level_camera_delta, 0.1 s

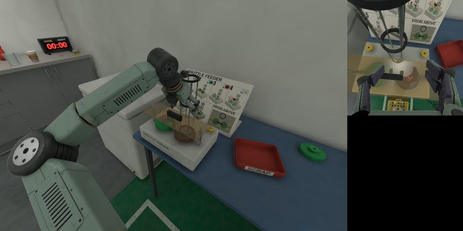R 49 325 500, 33 85 41, 83 -5 -55, 96. Base. Camera 514, 0 59 80, 100 0 0

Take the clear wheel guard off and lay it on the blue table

R457494498509509500500 B500500500
